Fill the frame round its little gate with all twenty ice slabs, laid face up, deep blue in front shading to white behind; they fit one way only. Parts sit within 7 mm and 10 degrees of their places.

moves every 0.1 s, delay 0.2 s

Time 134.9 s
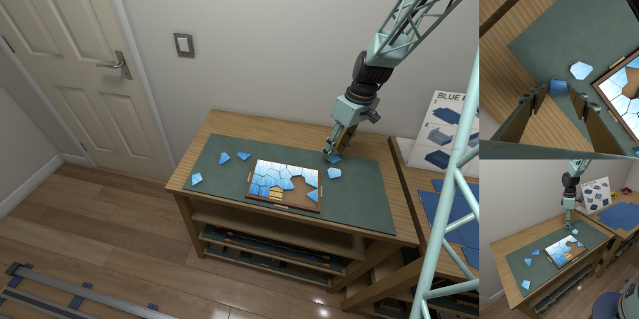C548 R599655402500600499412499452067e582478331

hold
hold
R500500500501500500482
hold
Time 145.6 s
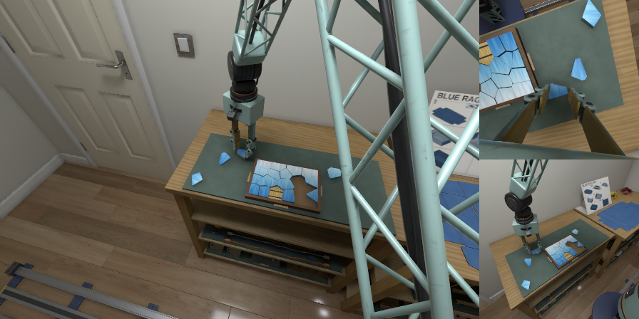C548 R506650405500600501421500562052e528477329

R522494477499466500500
R525500475499462499500
R525500475499462499500
R525500474499462499500
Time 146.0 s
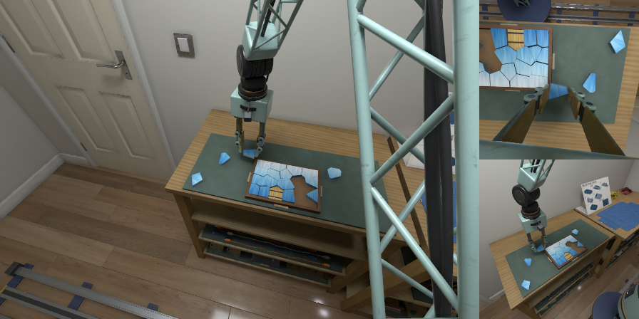C548 R515647397499600501402499521052e533471323

R525500474499462499500
R524499474499462499500
R524500475499461499500
R524500475499462499500
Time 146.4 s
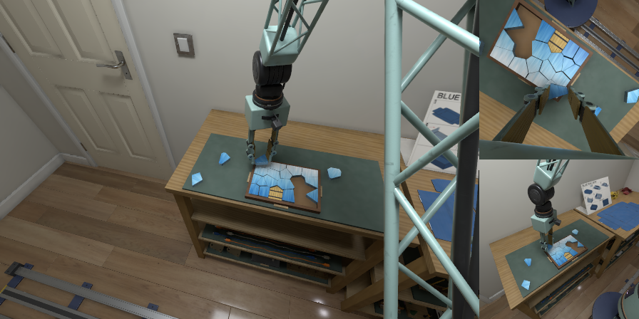C548 R526647385499600501409500459052e539466317

R525500475499462499500
R525501475499462499500
R524501475499462499500
R523502475499463498500
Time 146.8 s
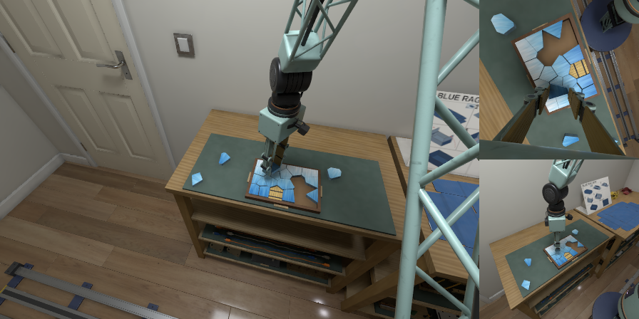C548 R535647375499600501439500421052e545462312

R523502475499463498500
R523503476499464499500
R524503476499463499500
R524503476499463499500
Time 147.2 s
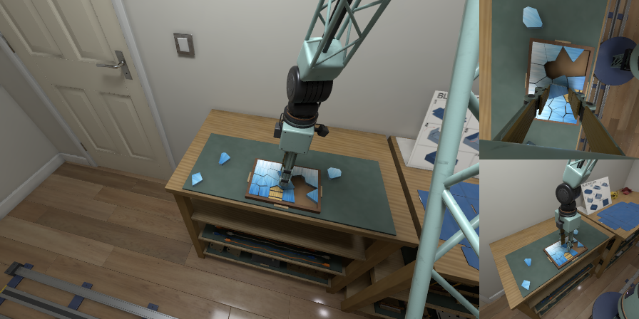C548 R545648365499600501489501401052e550460308

R523503475499463499500
R523503475500464499500
R523502476500464499500
R523501476499464499500
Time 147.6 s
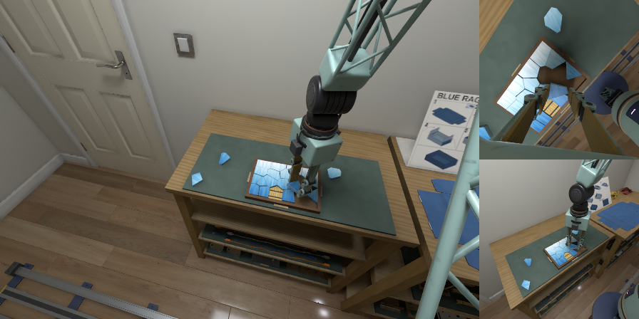C548 R556649353499600501548501412052e556457305

R518501481499472498500
R512501488499482498500
R505501494499491498500
R502503499
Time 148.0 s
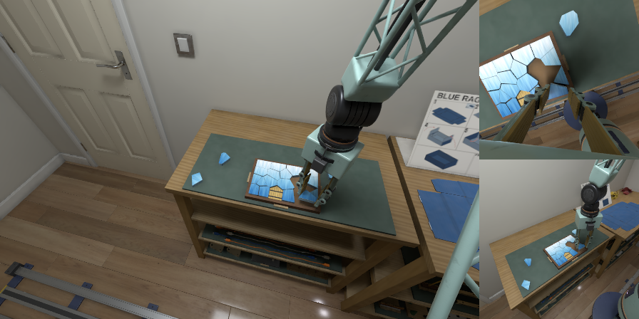C548 R563650347499600501575501434052e561456302

hold
hold
R500500500
hold
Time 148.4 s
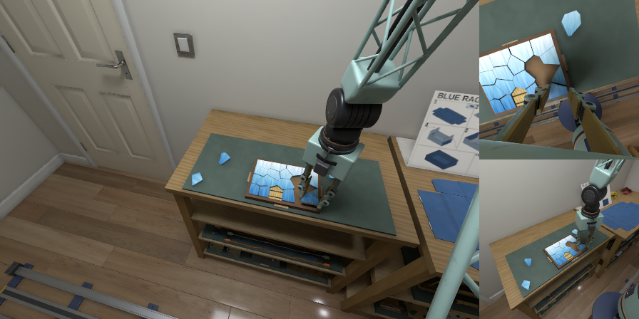C548 R563650346501600500577499436052e560456303

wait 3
R500501500
R500504501
R500510501
R500514500
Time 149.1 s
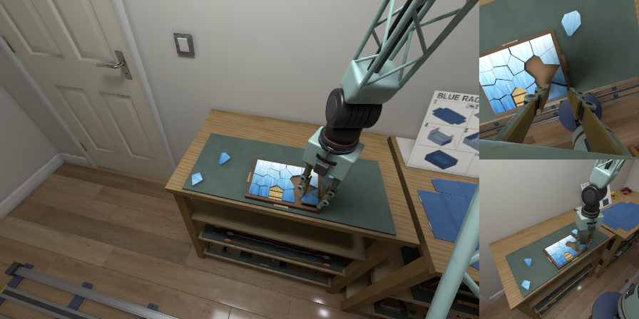C548 R563651347500600500577500436052e560457303

R501511499
R502505498
hold
hold
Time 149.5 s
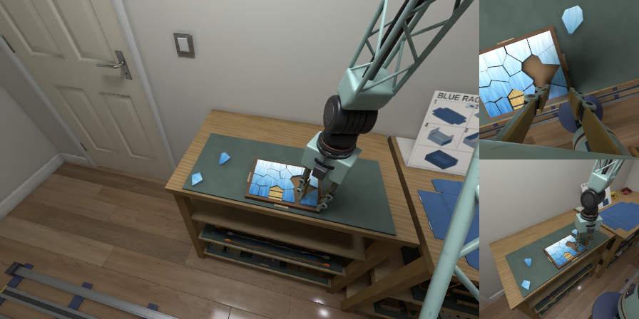C548 R563655347500600500577500436052e561459308

hold
R500500500500500500510
R500500500500500500505
hold
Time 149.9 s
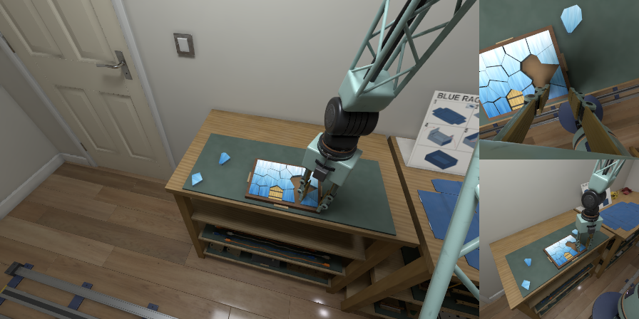C548 R564655346500600500577500436052e561459308

hold
R500499500
R500493500
R498485500500501500493
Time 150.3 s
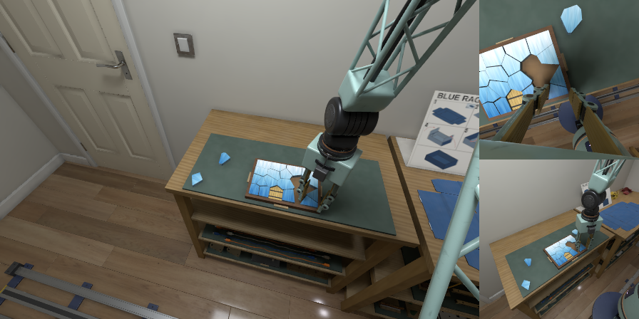C548 R564655346500600500576500436057e561459308

R490479502500506501500
R480480506500513500500
R467488509499521500500
R456496512499527500500
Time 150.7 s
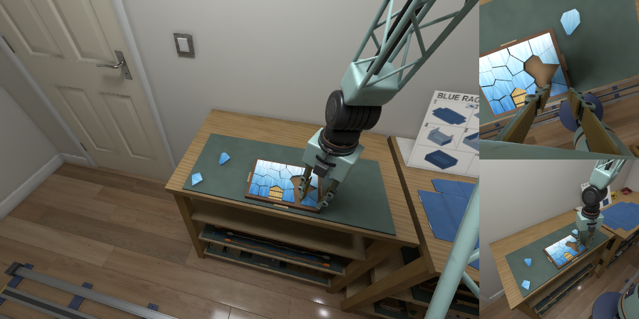C548 R560648347500600500570500429050e558455300

R452501513500530501500
R450501513500531501500
R450500513501531502500
R449500514501532502500
